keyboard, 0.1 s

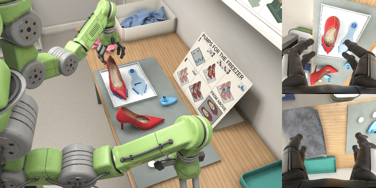R 122 786 386, 0 100 0, -26 0 97, 126, tips 18 -74 147, 18 74 147, -18 74 147, -18 -74 147. L -149 846 1071, 2 100 -4, 87 0 50, 75, tips 19 45 147, 18 -45 147, -18 -45 146, -18 45 146. Base. Camera 1041, 0 72 69, 100 0 0

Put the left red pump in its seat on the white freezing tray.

R> s1 L> d7 r2 s25 q6
